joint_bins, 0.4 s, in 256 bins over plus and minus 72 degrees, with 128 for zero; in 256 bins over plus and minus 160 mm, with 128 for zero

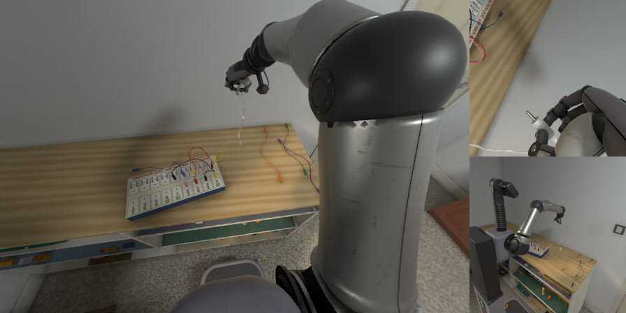R joints 150 -4 -5 76 45 -45 -98, 622 -94 390, 38 -18 -91, 42 91 0, 1, tips 15 29 90, 16 46 91, 6 38 53, -8 36 47. Torso joints 788. Base. Head -8 52. Camera 125 -12 674, 61 -9 -79, -14 -99 0

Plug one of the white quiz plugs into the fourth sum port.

128 128 128 128 128 128 128 2 128 128 128 128 128 128 128 128 128 128 128 128 128 128 128 128 128 128
